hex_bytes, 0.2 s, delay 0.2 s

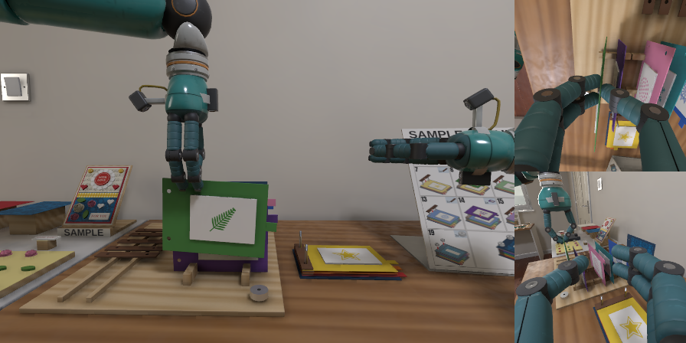R 192 -1 392, -92 0 39, 39 0 92, 26, tips 0 -22 146, 12 21 147, -12 21 147. L -98 42 376, 1 100 0, 3 0 100, 0, tips 0 7 145, 12 -6 146, -12 -7 146. Base. Head 36 4. Camera 213, 0 8 100, 100 0 0

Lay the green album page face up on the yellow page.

800800800800800800CB08008008008008008008008008007D481961380B80A839FFF800800800800800800800800800800800800800800
